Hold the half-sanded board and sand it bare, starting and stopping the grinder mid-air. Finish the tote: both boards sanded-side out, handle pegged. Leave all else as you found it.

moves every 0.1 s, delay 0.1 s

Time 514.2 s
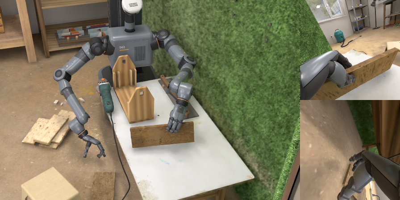C536 R427912665505585447600495501078t517487622i529605624m506558607r486564614e370829759 L535821624464593487505516599010t516469624i525442624m506443623r487445622e567796743

Rr500488463
Rm500499493r500498488
Rr500500495
hold
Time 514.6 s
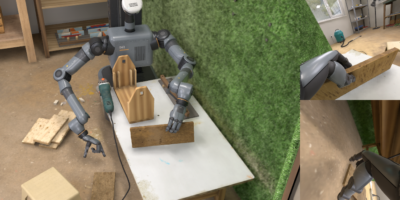C536 R427912665505585447600495501071t517487622i529605624m506544575r487540568e370829759 L535821624464593487505516599010t516469624i525442624m506443623r487445622e567796743

hold
Lr500505498
hold
R500501501501500501500
R500503501502501502500
R500504500503501503500
R500505500504501503500
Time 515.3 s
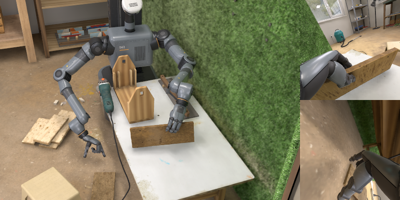C536 R427913665503586449600497501071t517487622i529605624m506544575r487540567e370829758 L535821624464593487505516599010t517469624i525442624m506443623r487445622e567796743

R499505501505502504500
R500506501505503506500
R499506499505504507500
R499507499506504507500e505499490
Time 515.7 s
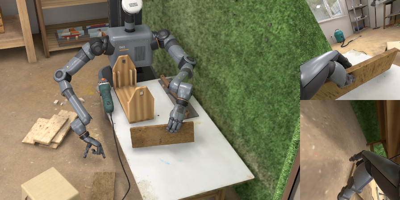C536 R427916666496589455600503498071t517487622i529605624m506544575r487540567e371829756 L535821624464593487505516599010t517469624i525442624m506443623r487445622e567796743

R498506497505505508500e504497488
R497505496504507510500e505497488
R496504495504508510500e505497488
R497501492502509510500e506497487
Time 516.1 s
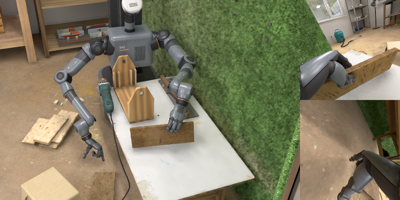C536 R425919665482591463598516491071t517487622i529605624m506544575r487540567e374828751 L535821624464593487505516599010t517469624i525442624m506443623r487445622e567796743

R497499489500510511500e507497485
R498496488497511511500e507496486
R498493485495511511500e507495486
R499491483492512510500e507494485
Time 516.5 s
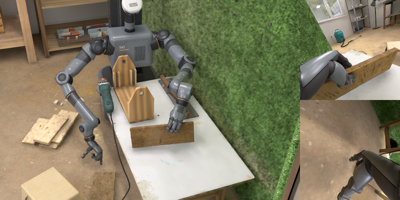C536 R423919661462587467592532477071t517487622i529605624m506544575r487540567e376826745 L535821624464593487505516599010t517469624i525442624m506443623r487445621e567796743

R502488481489512509500e507493484
R505485481487511507500e507493485
R508481479484511505500e508492485
R511479478481509502500e508491485
